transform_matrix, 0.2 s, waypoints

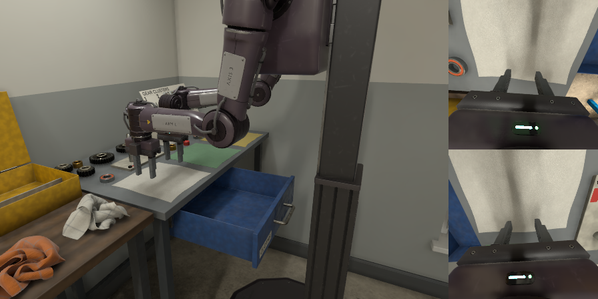R 483 -15 857, 0 0 -100, 100 0 0, 49. L 483 145 857, 0 0 -100, -100 0 0, 52. Base. Camera -155 800 1237, 43 -84 -32, -89 -46 -1
right matrix: -0.002 1.000 0.002 0.483 1.000 0.002 -0.001 -0.015 -0.001 0.002 -1.000 0.857; gripper: 0.049
left matrix: 0.004 -1.000 0.000 0.483 -1.000 -0.004 -0.002 0.145 0.002 0.000 -1.000 0.857; gripper: 0.052
base: 0.000 0.000 0.000

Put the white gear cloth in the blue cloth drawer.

right matrix: -0.002 1.000 0.001 0.483 1.000 0.002 -0.001 -0.015 -0.001 0.001 -1.000 0.857
left matrix: 0.004 -1.000 0.001 0.482 -1.000 -0.004 -0.002 0.145 0.002 -0.001 -1.000 0.856
